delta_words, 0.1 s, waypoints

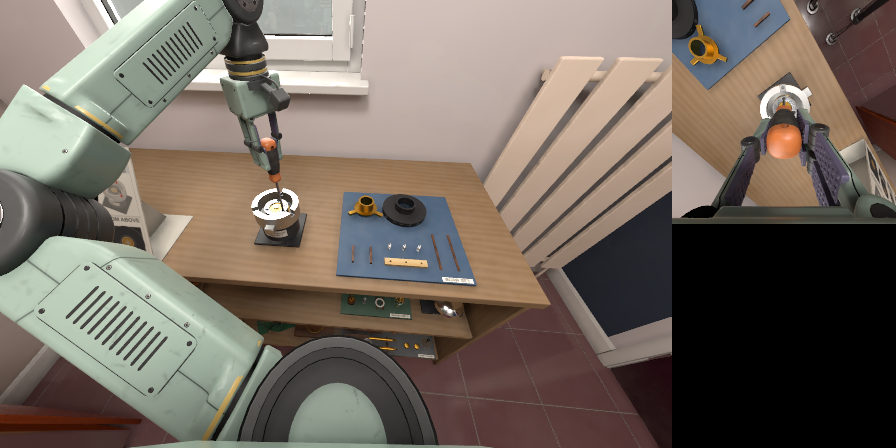R -143 258 431, 0 100 0, -65 0 -76, 31. Base. Camera 521, 0 74 67, 100 0 0

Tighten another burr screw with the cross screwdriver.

R down 2 away 1 cw 31 close 9 B500500500
